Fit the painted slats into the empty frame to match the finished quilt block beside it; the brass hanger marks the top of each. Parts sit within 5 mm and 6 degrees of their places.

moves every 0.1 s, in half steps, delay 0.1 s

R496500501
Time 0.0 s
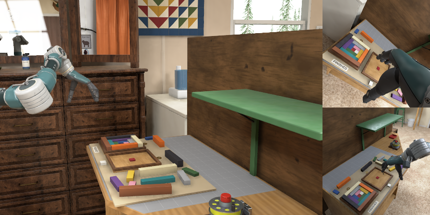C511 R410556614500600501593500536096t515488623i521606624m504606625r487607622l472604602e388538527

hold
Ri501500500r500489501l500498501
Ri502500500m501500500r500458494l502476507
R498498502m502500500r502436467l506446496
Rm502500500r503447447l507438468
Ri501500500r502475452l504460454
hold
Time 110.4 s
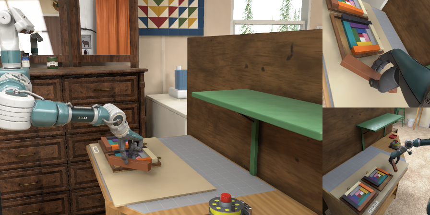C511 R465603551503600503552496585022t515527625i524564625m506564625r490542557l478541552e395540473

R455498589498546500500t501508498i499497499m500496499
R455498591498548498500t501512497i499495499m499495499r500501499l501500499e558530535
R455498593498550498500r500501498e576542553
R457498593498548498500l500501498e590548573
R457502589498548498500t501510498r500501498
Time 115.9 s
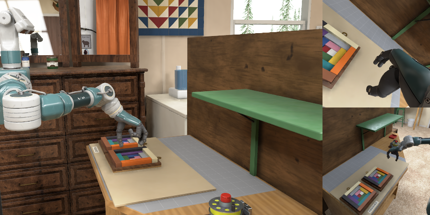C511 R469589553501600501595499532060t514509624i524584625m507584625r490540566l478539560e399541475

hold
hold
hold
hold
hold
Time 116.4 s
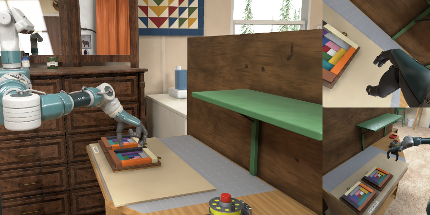C511 R469589553501600501595499532060t514509624i524584625m507584625r490540566l478539560e399541475

hold
hold
hold
hold
hold
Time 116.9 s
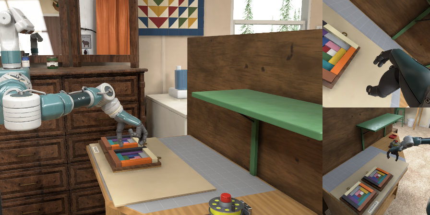C511 R469589553501600501595499532060t514509624i524584625m507584625r490540566l478539560e399541475

done
